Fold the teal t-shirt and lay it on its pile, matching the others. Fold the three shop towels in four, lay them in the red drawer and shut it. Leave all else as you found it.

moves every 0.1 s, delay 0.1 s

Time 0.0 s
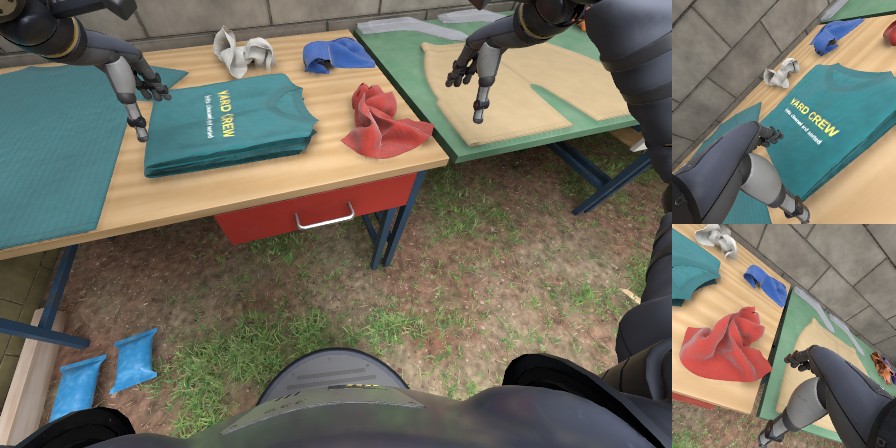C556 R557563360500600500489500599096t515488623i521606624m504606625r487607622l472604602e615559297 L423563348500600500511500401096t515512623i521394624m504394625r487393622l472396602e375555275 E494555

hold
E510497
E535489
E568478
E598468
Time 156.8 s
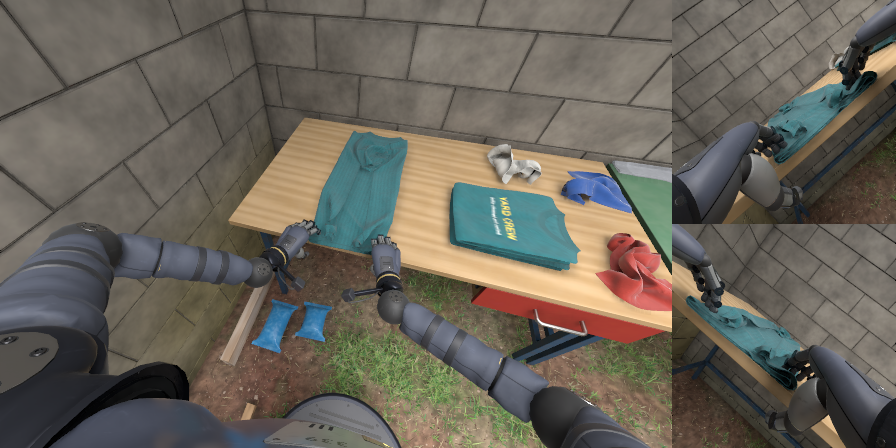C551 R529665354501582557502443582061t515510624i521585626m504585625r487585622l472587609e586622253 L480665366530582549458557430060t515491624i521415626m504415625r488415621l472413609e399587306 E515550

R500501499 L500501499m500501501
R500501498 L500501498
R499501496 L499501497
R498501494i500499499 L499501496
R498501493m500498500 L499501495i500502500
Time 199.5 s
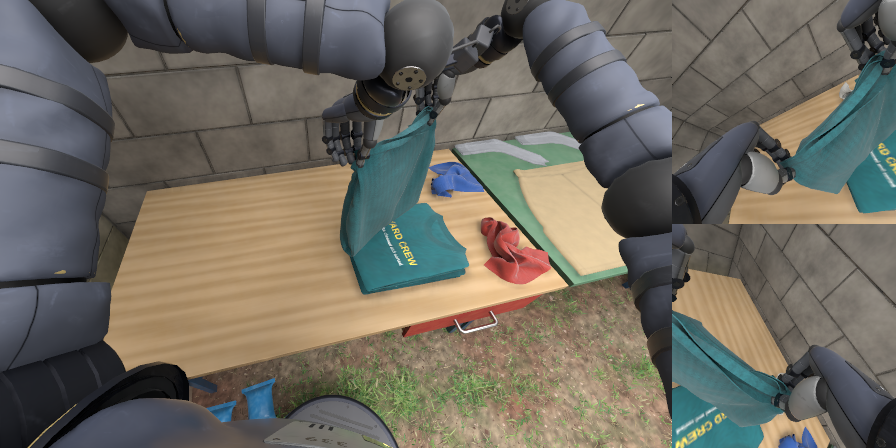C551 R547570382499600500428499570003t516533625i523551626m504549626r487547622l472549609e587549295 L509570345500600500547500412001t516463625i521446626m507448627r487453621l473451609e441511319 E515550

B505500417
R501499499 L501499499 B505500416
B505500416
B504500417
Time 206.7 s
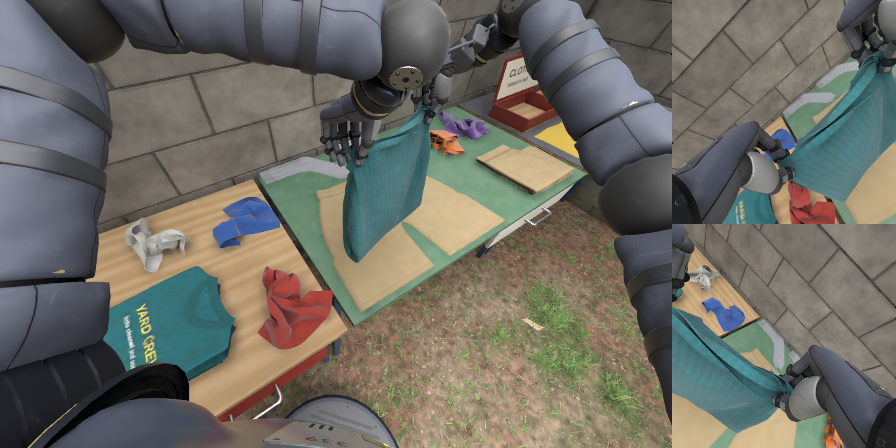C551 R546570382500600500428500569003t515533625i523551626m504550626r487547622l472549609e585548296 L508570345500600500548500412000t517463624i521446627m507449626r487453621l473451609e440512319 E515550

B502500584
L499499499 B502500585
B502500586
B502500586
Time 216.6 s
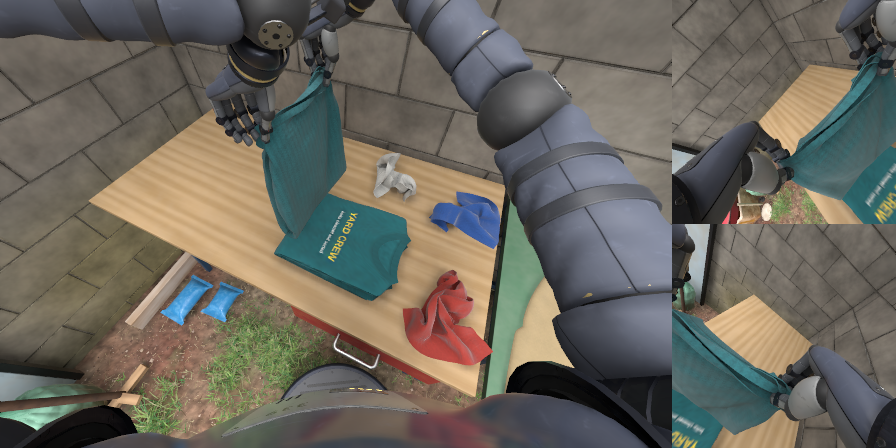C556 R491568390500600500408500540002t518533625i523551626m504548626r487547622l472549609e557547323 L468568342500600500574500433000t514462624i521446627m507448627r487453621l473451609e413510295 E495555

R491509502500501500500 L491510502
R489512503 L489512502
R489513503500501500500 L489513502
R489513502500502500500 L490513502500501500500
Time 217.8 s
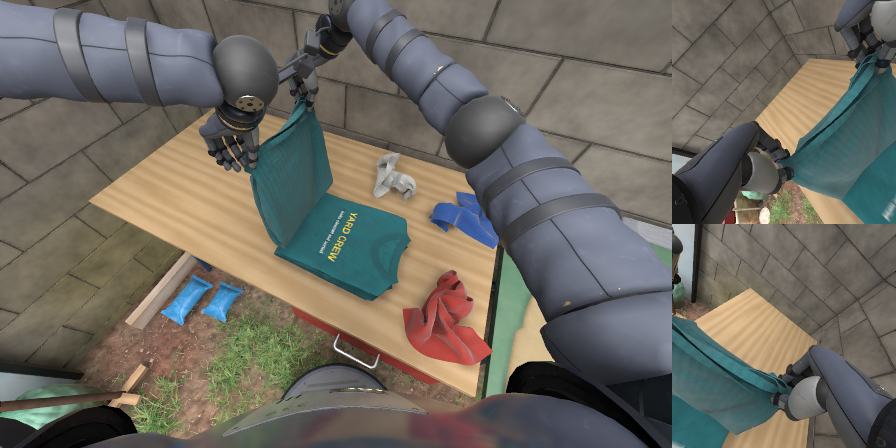C556 R480586392500600500411500545002t518533625i523551626m504548626r487547622l472549609e549554322 L458585344500600500574500432000t514462624i521446627m507448627r487453621l473451609e404519295 E495555

R498509500 L497510499e498503500
R499507500500501500500 L499506499e499503501
L500502500
R500500499
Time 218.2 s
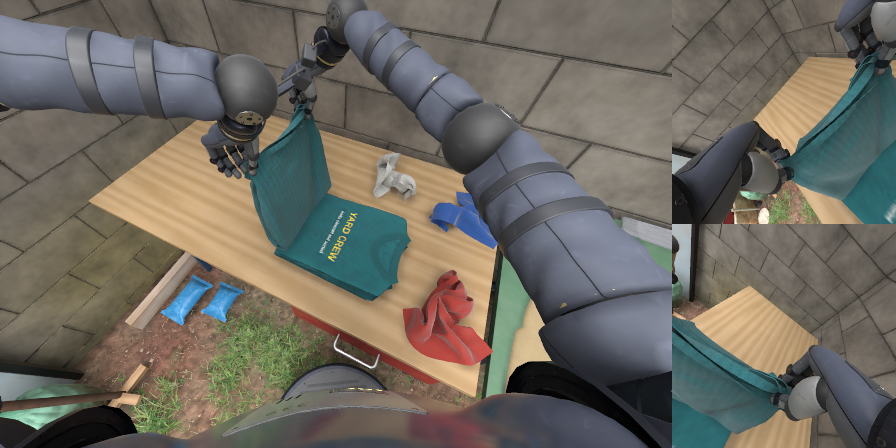C556 R479590392500600500411500546002t518533625i523551626m504548626r487547622l472549609e549557322 L457589344500600500574500432000t514462624i521446627m507448627r487453621l473451609e404521296 E495555

hold
L500500499
hold
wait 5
R494500502501500502500 L494499502501500501500
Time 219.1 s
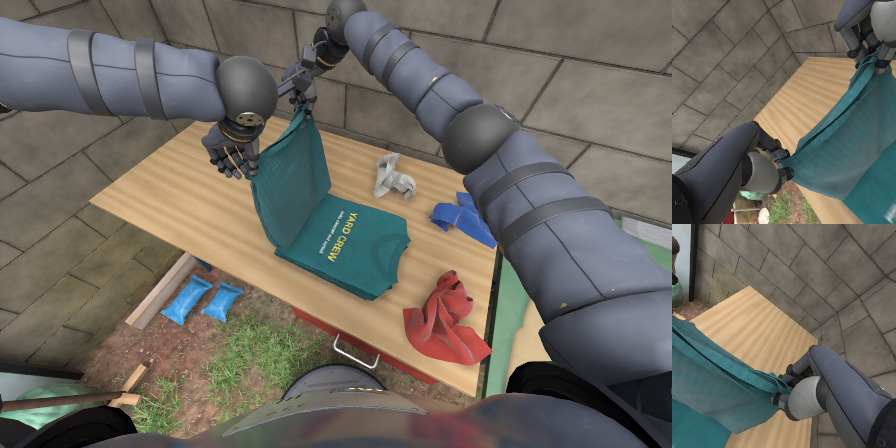C556 R479589392500600500411500546002t518533625i523551626m504548626r487547622l472549609e549557322 L457590344500600500574500432000t514462624i521446627m507448627r487453621l473451609e404521296 E495555

R487500504503500505500 L486499504503500503500
R481500505505500509500 L480500505505500505500
R478500506506500511500 L477501506506500507500
R481501506506500512500 L481501505507500507500
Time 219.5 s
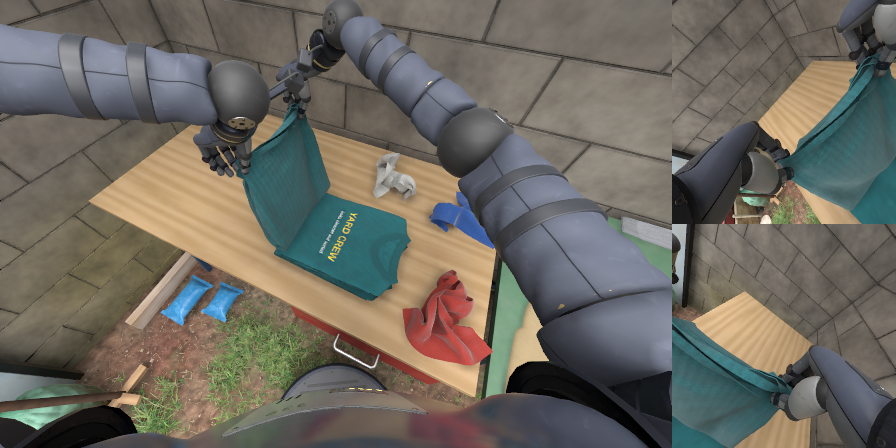C556 R474589394492600504412491546002t518533625i523551626m504548626r487547622l472549609e548559322 L451589346496600504574506432000t514462624i521446627m507448627r487453621l473451609e401521294 E495555

R487502505506500512500 L486502504507500507500
R493505502506500511500 L492505502506500507500
R498509500505500510500 L497509500505500507500e508499505
R501515500504500508500 L500515499505500506500
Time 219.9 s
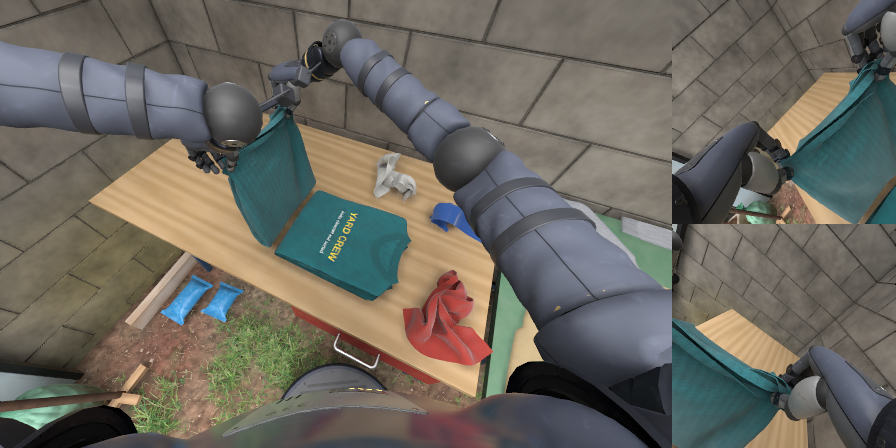C556 R467591396476596513415472544002t518533625i523552626m504549626r487547622l472549609e549566321 L444591348485598514572520434000t514462624i521446627m507448627r487453621l473451609e400522294 E495555

R502520499503500506500e511519496 L502519499505500504500
R504518498502500504500 L504518497
R508513496 L508513495501500501500
R513509493501500501500 L513508493
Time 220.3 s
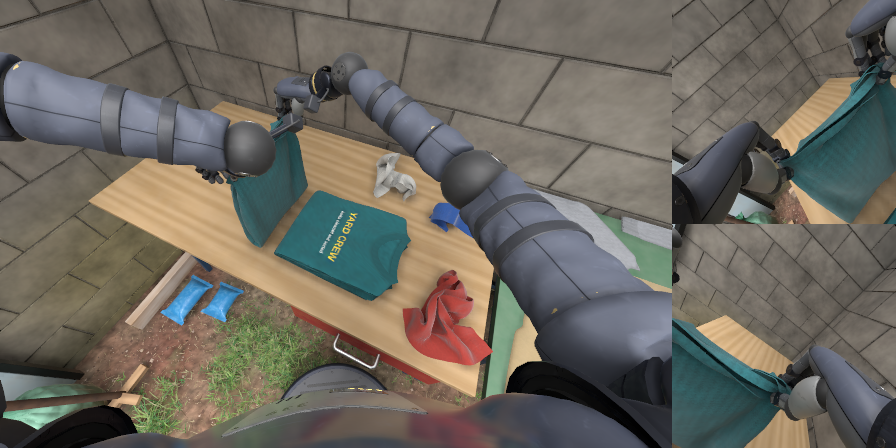C556 R467598396467593517418462543002t518534625i523552626m504549626r487547622l472549609e554574319 L444598348479596520570529435000t514462624i521446627m507448627r487453621l473451609e404524297 E495555

R518507491 L518506491
R523506489500500501500 L523506489500501500500
R525505489500500501500 L525506488e520502510
R525506489500500501500 L524506489
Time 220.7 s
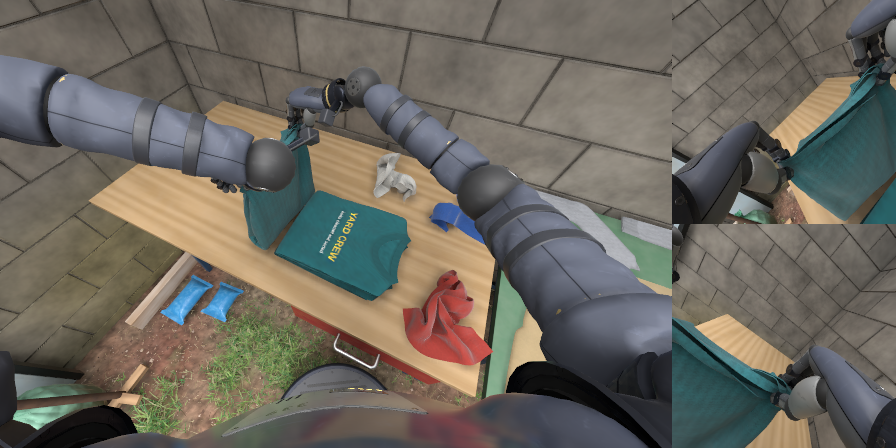C556 R475601393465592518418461543002t518534625i523552626m504549626r487547622l472549609e564580317 L452601345479596520570530435000t514462624i521446627m507448627r487453621l473451609e410527302 E495555

R524507489 L523506489
R521508489500500501500 L521508489499500500500
R519508491 L519509491499501500500
R518510492500499501500 L518509492499501499500
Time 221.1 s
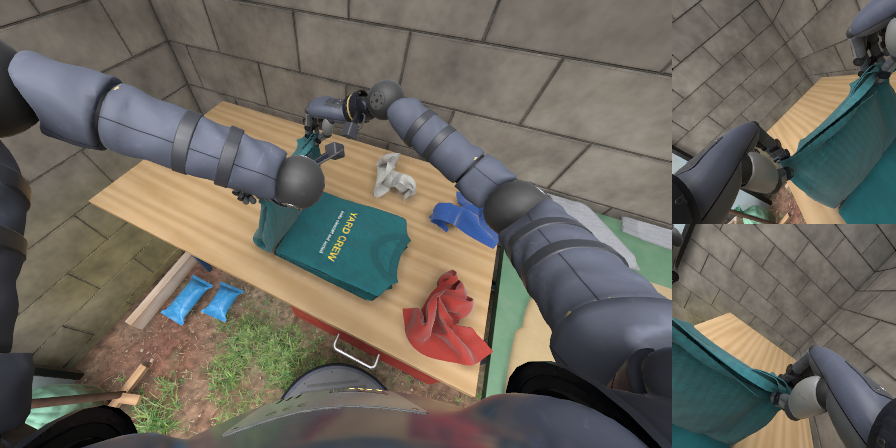C556 R485605388464591519419460543002t518534625i523552626m504549626r487547622l472549609e575584313 L462605340479596520570529434000t514462624i521446627m507448627r487453621l473451609e419529306 E495555

R518510492501499501500 L518510492
R517511492 L517511492499501499500e516506505
R517512492500500501500e517505490 L516511492499501499500
R517512493 L516511493500501499500
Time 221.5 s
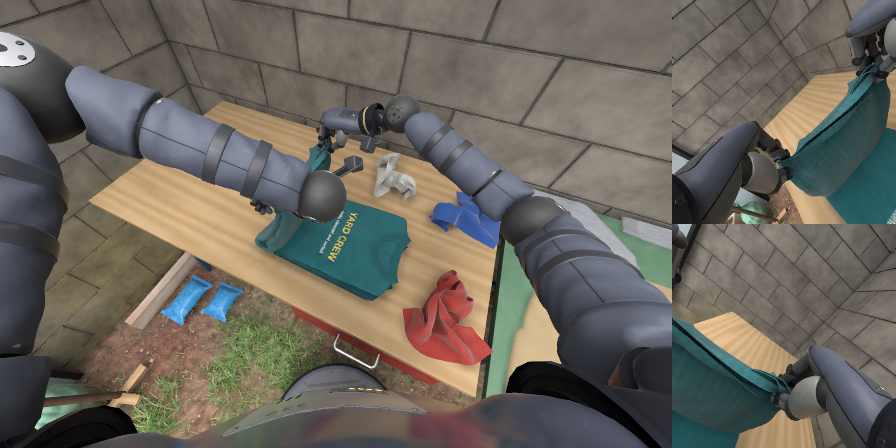C556 R493609384463591520419458542002t518534625i523552626m504549626r487547622l472549609e583588308 L470609336480596519569528433000t514462624i521446627m507448627r487453621l473451609e427533309 E495555

R516512493500500501500 L516512493499501499500
R516513493 L516513492499501499500
R516513493501500501500 L516513493499501499500
R516514493 L516514493499501499500
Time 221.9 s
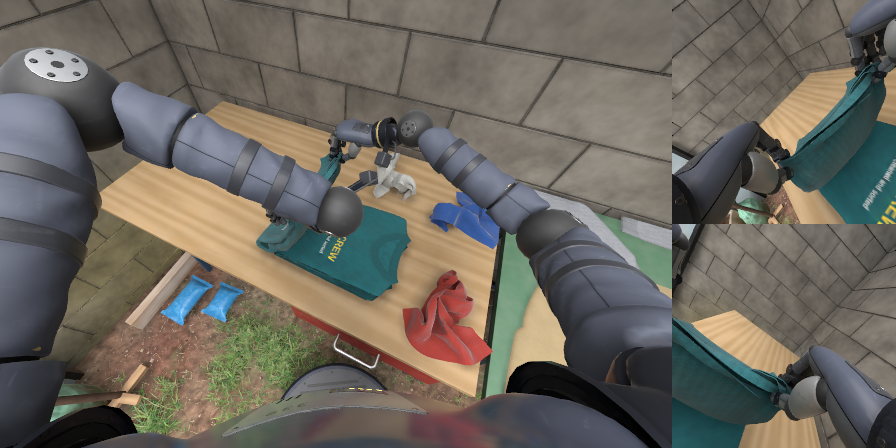C556 R500615381462590520420457542002t518534625i523552626m504549626r487547622l472549609e589591304 L477615333481597518568526432000t514462624i521446627m507448627r487453621l473451609e433537311 E495555

R516515493 L516514493499501499500
R515515493500500501500 L515515493499501499500
R515515494 L514515493
R514514495 L513514494500501499500e511518501
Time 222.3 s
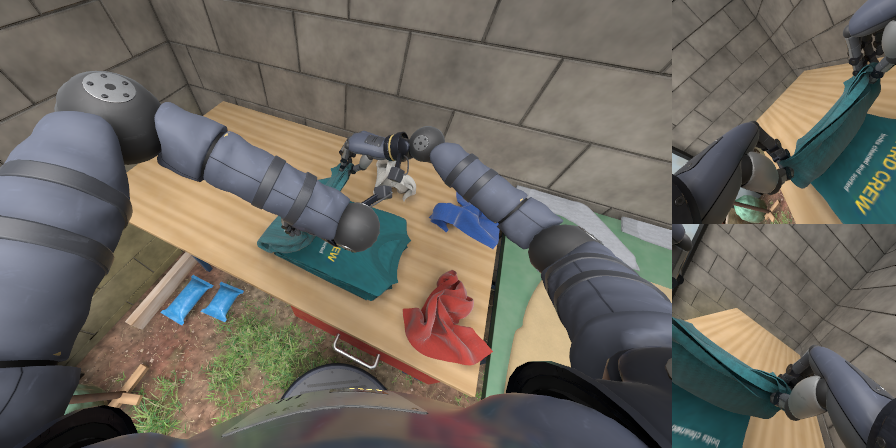C556 R507621378461590521420456541002t518534625i523552626m504549626r487547622l472549609e594595298 L484621330483597517568524430000t514462624i521446627m507448627r487453621l473451609e440543312 E495555

R512512495500500501500 L511512495500501498500e504521501
R508509496e504502494 L508509497499501499500e501520500
R505506498 L505506498e500514500
L503504498
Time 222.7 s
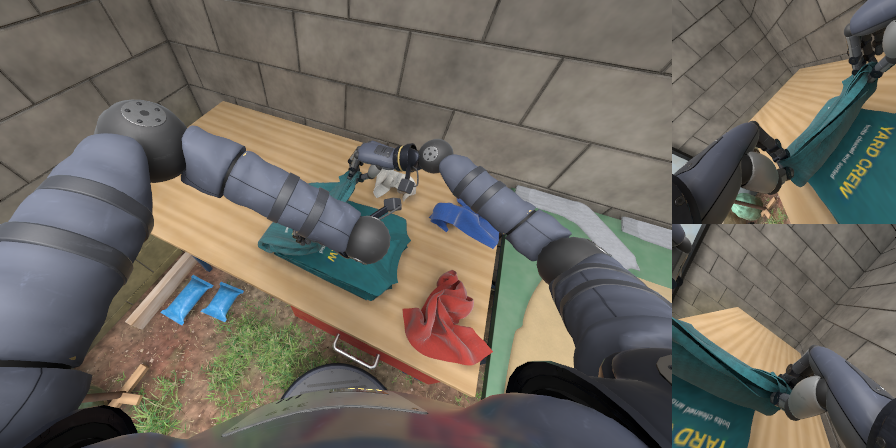C556 R512627376459589521421454541002t518534625i523552626m504549626r487547622l472549609e597597294 L489627328484597516567523430000t514462624i521446627m507448627r487453621l473451609e443551312 E495555

R501500500
hold
hold
R500500500501500500500
hold
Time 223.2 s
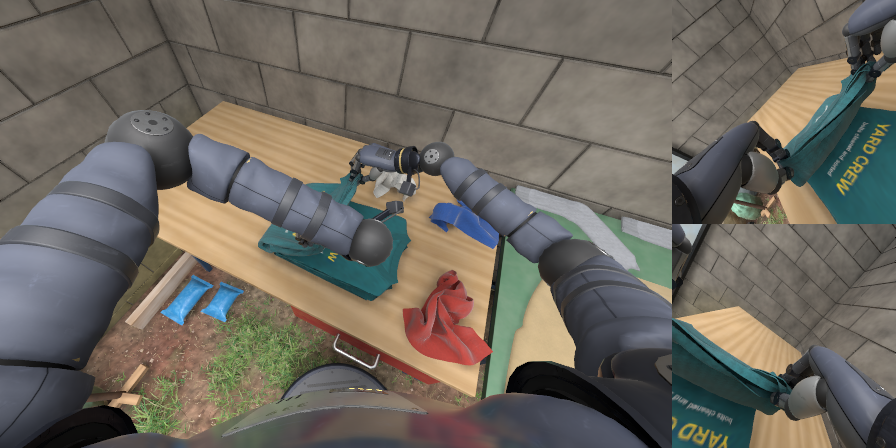C556 R513628376460589521421455541002t518534625i523552626m504549626r487547622l472549609e598597294 L490628328484597516567523429000t514462624i521446627m507448627r487453621l473451609e443553313 E495555

hold
hold
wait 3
R502502499 L502503499e499506500
R505506498 L505506498e502514499
